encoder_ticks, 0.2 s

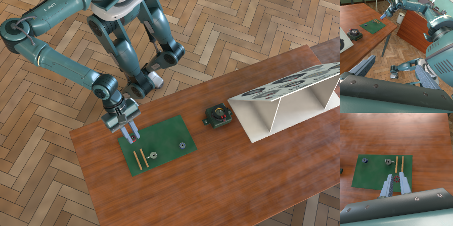R joints 66 98 -74 111 -109 51 35, 439 -518 945, 56 -13 -82, -23 -97 0, 18. L joints 68 44 -38 105 -54 88 -28, 383 97 1143, -25 -80 -54, -97 18 18, 110. Torso joints 369. Base. Camera 716 -760 1918, -22 36 -91, 79 61 5
2801,3164,1203,3308,811,2628,2441,18,2819,2547,1619,3246,1433,3055,1728,110,369,0,0,2048

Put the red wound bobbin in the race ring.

2820,3103,1251,3338,776,2724,2511,15,2819,2547,1619,3246,1433,3055,1728,110,369,0,0,2048
